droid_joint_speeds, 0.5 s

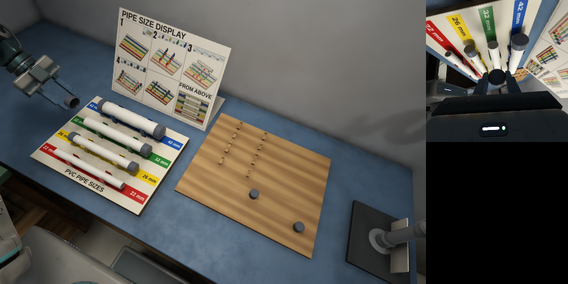R joints -55 57 -3 63 -27 93 -26, 471 384 958, 10 -67 -73, 99 -2 15, 37. Torso joints 536. Base. Camera 209 -159 1493, 53 17 -83, 43 -90 9

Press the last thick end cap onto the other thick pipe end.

[-0.02, 0.45, 0.00, -0.38, -0.02, 0.01, 0.03, 1.00, 0.000, 0.000, 0.000, 0.000]
